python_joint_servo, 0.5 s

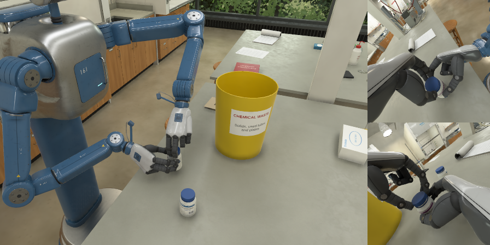R joints -4 25 -51 125 -52 -60 143, 568 -8 1023, 71 62 -34, 66 -75 1, 58, tips 22 28 176, 33 106 177, 9 107 177, -14 61 79, -31 60 72. L joints 98 36 -118 117 80 -30 8, 578 -6 1079, 0 1 -100, -24 97 1, 46, tips 21 -29 176, 33 -97 178, 9 -95 178, -15 -61 79, -31 -59 72. Torso joints 568. Camera 973 -873 1875, -31 77 -56, 93 38 0
right.servo_j([-0.072, 0.432, -0.884, 2.178, -0.906, -1.054, 2.496])
right.gripper.move(0.058)
right.move_thumb(0.022, 0.028, 0.176)
right.move_index(0.033, 0.106, 0.177)
right.move_middle(0.009, 0.107, 0.177)
right.move_ring(-0.014, 0.061, 0.079)
right.move_little(-0.031, 0.060, 0.072)
left.servo_j([1.713, 0.621, -2.065, 2.042, 1.389, -0.518, 0.145])
left.gripper.move(0.046)
left.move_thumb(0.021, -0.029, 0.176)
left.move_index(0.033, -0.097, 0.178)
left.move_middle(0.009, -0.095, 0.178)
left.move_ring(-0.015, -0.061, 0.079)
left.move_little(-0.031, -0.059, 0.072)
torso.move(0.568)

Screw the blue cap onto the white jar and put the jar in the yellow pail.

right.servo_j([-0.068, 0.435, -0.888, 2.180, -0.904, -1.058, 2.499])
right.gripper.move(0.043)
right.move_thumb(0.026, 0.065, 0.165)
right.move_index(0.031, 0.087, 0.174)
right.move_middle(0.008, 0.089, 0.172)
right.move_ring(-0.015, 0.062, 0.079)
right.move_little(-0.031, 0.059, 0.072)
left.servo_j([1.539, 0.679, -1.858, 2.041, 1.350, -0.668, 0.085])
left.gripper.move(0.031)
left.move_thumb(0.025, -0.069, 0.165)
left.move_index(0.031, -0.077, 0.172)
left.move_middle(0.008, -0.078, 0.171)
